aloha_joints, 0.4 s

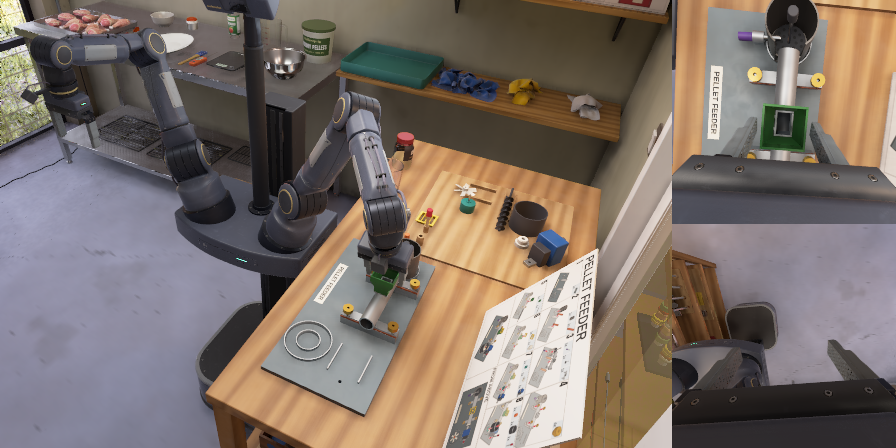R joints -34 -13 -26 89 -26 105 3, 298 -341 249, 0 0 -100, 0 -100 0, 110. L joints 61 7 25 82 -30 94 146, 264 528 129, -31 0 -95, 0 100 0, 68. Torso joints 586. Base. Camera 1055 741 910, -72 -31 -62, -44 90 5
[1.062, 0.127, 0.429, 1.438, -0.517, 1.640, 2.544, 0.61, -0.595, -0.232, -0.449, 1.552, -0.462, 1.830, 0.046, 1.00, 0.586, 0.000, 0.000, 0.000]

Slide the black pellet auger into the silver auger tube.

[1.045, 0.129, 0.434, 1.392, -0.520, 1.687, 2.541, 0.61, -0.595, -0.232, -0.449, 1.552, -0.462, 1.830, 0.046, 1.00, 0.586, 0.000, 0.000, 0.000]
